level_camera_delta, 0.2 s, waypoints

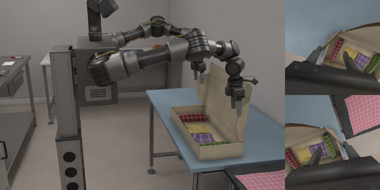R 439 520 1241, 13 99 0, 2 0 -100, 69. L 354 520 1724, 12 99 5, 31 1 -95, 70. Base. Camera 776, 0 34 94, 100 1 0

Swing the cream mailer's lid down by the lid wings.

R498497499499498513497 L497496500496502513497 B500500500
